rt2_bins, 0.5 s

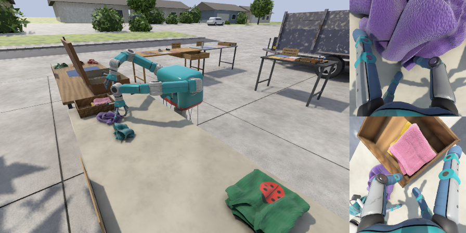R 572 -239 168, 37 1 -93, -93 1 -37, 34, tips 0 -24 123, 92 0 112, 0 23 123, -97 0 108. L 574 -6 24, 0 0 -100, 64 -77 0, 38, tips 0 25 123, 93 0 112, 0 -26 123, -96 0 108. Base. Camera 892 1174 640, -50 -72 -49, -82 58 -1

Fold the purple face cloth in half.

0 128 128 128 128 128 128 187 128 128 128 128 128 128 128 128 128 128 128 128 131 130 123 128 128 110 178 128 128 128 128 128 128 128 128 128 128 128 128 128 128 128
